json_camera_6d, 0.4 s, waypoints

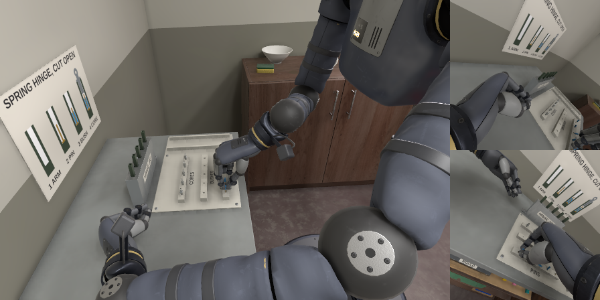R 3 85 681, -14 81 57, -99 -9 -12, 0, tips 15 41 124, 16 54 126, 7 45 64, -10 42 57, -22 42 52. L -170 127 576, 32 -24 91, 94 17 -29, 0, tips 14 -39 123, 22 -48 125, 4 -49 125, -12 -51 122, -28 -53 110. Base. Camera 499, -3 -81 -58
{"right": {"position": [0.003, 0.085, 0.681], "rotation": [0.045, 0.578, -0.815, -0.989, -0.086, -0.116], "gripper": 0.000, "thumb": [0.015, 0.041, 0.124], "index": [0.016, 0.054, 0.126], "middle": [0.007, 0.045, 0.064], "ring": [-0.010, 0.042, 0.057], "little": [-0.022, 0.042, 0.052]}, "left": {"position": [-0.170, 0.127, 0.576], "rotation": [0.083, -0.955, -0.283, 0.943, 0.167, -0.288], "gripper": 0.000, "thumb": [0.014, -0.039, 0.123], "index": [0.022, -0.048, 0.125], "middle": [0.004, -0.049, 0.125], "ring": [-0.012, -0.051, 0.122], "little": [-0.028, -0.053, 0.110]}, "base": [0.000, 0.000, 0.000]}

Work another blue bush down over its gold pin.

{"right": {"position": [0.003, 0.087, 0.682], "rotation": [0.045, 0.578, -0.815, -0.990, -0.087, -0.116], "gripper": 0.000, "thumb": [0.017, 0.055, 0.119], "index": [0.018, 0.040, 0.120], "middle": [0.007, 0.045, 0.063], "ring": [-0.011, 0.042, 0.057], "little": [-0.022, 0.042, 0.051]}, "left": {"position": [-0.170, 0.127, 0.576], "rotation": [0.083, -0.956, -0.283, 0.943, 0.167, -0.288], "gripper": 0.000, "thumb": [0.014, -0.042, 0.123], "index": [0.022, -0.051, 0.125], "middle": [0.004, -0.049, 0.124], "ring": [-0.012, -0.051, 0.122], "little": [-0.027, -0.054, 0.110]}, "base": [0.000, 0.000, 0.000]}
